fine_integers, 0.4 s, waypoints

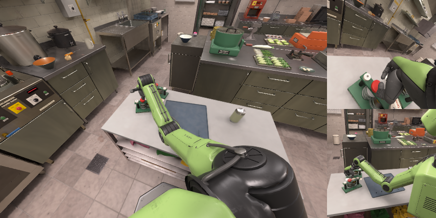R 689 -175 114, 2 0 -100, 100 -6 2, 3, tips 18 34 107, 18 60 108, 6 43 75, -10 40 66. Head -28 49. Camera 119 -37 633, 58 -31 -75, -48 -88 0
68933,-17531,11432,22808,21438,272,272,1759,3418,10674,1848,6037,10807,626,4344,7456,-982,4049,6612,-4951,8473

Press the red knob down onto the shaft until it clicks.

66613,-19726,17432,22799,21456,313,1175,1709,2519,10674,1698,6887,10807,613,4345,7493,-982,4057,6612,-4945,8471
